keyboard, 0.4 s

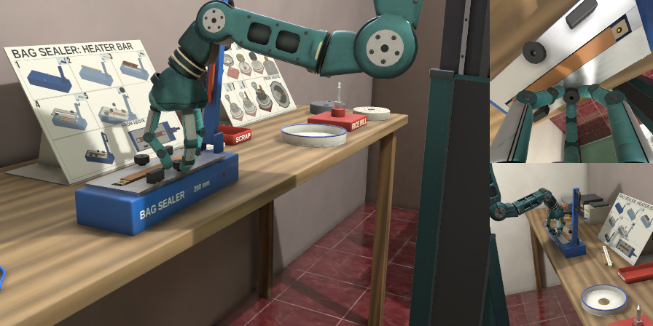R -111 243 922, 0 100 0, 100 0 -6, 25, tips 0 -21 153, 19 11 153, -17 10 153. Base. Camera 326, 0 26 97, 100 0 0

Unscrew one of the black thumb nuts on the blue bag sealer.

> d1 q29 x18 thumb 0 4 -3 index -7 -4 -4 middle 6 -4 -4
